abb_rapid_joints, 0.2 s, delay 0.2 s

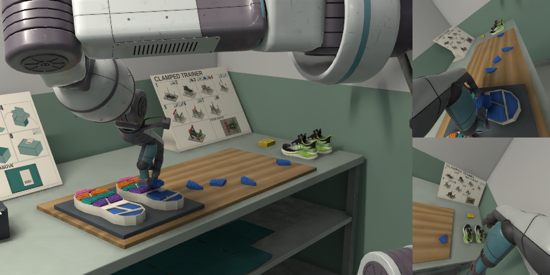R joints 72 48 -49 120 -130 96 -125, 651 -183 333, 0 0 -100, 100 0 0, 119, tips 21 -14 152, 30 130 154, 6 130 155. L joints 98 91 -117 120 71 -29 5, 481 430 77, 0 1 -100, -87 50 1, 16, tips 25 -32 134, 26 -82 136, 9 -56 79. Torso joints 556. Base. Camera -872 719 539, 92 -30 -24, -31 -95 0
T_ROB_R: MoveAbsJ [71.8,48.0,-49.0,120.2,-130.2,96.0,-125.4], vmax, fine, tool0;
T_ROB_R: g_MoveTo 119.0;
T_ROB_R: Set_thumb [21.3,-13.6,151.9];
T_ROB_R: Set_index [30.0,129.6,153.6];
T_ROB_R: Set_middle [5.7,130.3,154.5];
T_ROB_L: MoveAbsJ [98.1,91.0,-116.8,120.3,71.0,-29.0,5.2], vmax, fine, tool0;
T_ROB_L: g_MoveTo 16.5;
T_ROB_L: Set_thumb [24.5,-31.9,134.0];
T_ROB_L: Set_index [25.8,-81.8,135.7];
T_ROB_L: Set_middle [8.9,-55.7,79.1];
Set_torso [555.5];
Set_base [0.0,0.0,0.0];

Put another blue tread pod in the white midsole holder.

T_ROB_R: MoveAbsJ [71.9,47.9,-49.0,120.2,-130.2,96.0,-125.4], vmax, fine, tool0;
T_ROB_L: MoveAbsJ [97.3,97.5,-115.4,116.3,103.6,-33.7,-42.7], vmax, fine, tool0;
T_ROB_L: g_MoveTo 1.3;
T_ROB_L: Set_thumb [25.0,-37.9,131.7];
T_ROB_L: Set_index [26.7,-75.8,133.3];
T_ROB_L: Set_middle [8.9,-55.8,79.1];
